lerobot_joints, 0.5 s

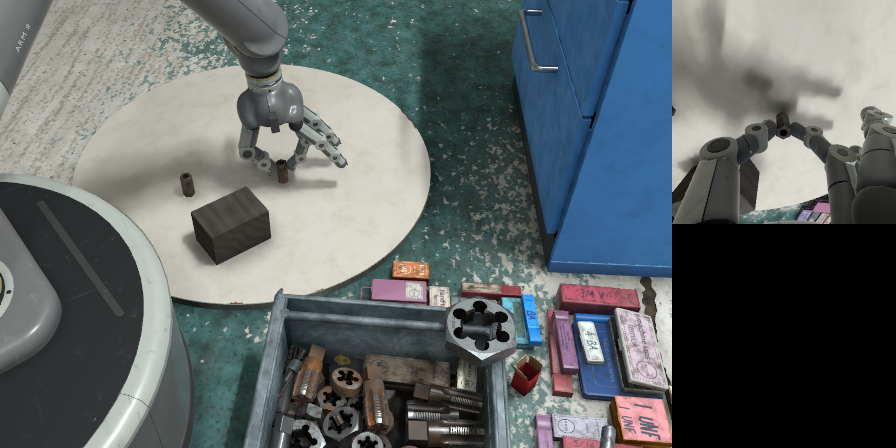R joints -26 47 -11 96 -3 40 30, 634 171 71, 8 -4 -100, 89 -45 9, 14, tips 0 -21 176, 30 106 171, 0 17 178, -30 106 171. Torso joints 7. Camera 102 -667 929, 43 55 -72, 78 -62 0
{"j1.pos": -26.4, "j2.pos": 46.8, "j3.pos": -10.8, "j4.pos": 95.5, "j5.pos": -3.4, "j6.pos": 40.4, "j7.pos": 30.2, "grip.pos": 9, "thumb_x.pos": 0.0, "thumb_y.pos": -21.0, "thumb_z.pos": 175.9, "index_x.pos": 30.3, "index_y.pos": 106.0, "index_z.pos": 171.1, "middle_x.pos": 0.0, "middle_y.pos": 16.7, "middle_z.pos": 178.2, "ring_x.pos": -30.3, "ring_y.pos": 106.0, "ring_z.pos": 171.1, "t1.pos": 6.6}

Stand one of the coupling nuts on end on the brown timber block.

{"j1.pos": -28.8, "j2.pos": 32.6, "j3.pos": -12.9, "j4.pos": 108.2, "j5.pos": -5.7, "j6.pos": 42.1, "j7.pos": 30.2, "grip.pos": 0, "thumb_x.pos": 0.0, "thumb_y.pos": -14.8, "thumb_z.pos": 173.6, "index_x.pos": 30.3, "index_y.pos": 100.0, "index_z.pos": 174.4, "middle_x.pos": 0.0, "middle_y.pos": 6.0, "middle_z.pos": 174.1, "ring_x.pos": -30.3, "ring_y.pos": 100.0, "ring_z.pos": 174.4, "t1.pos": 6.6}
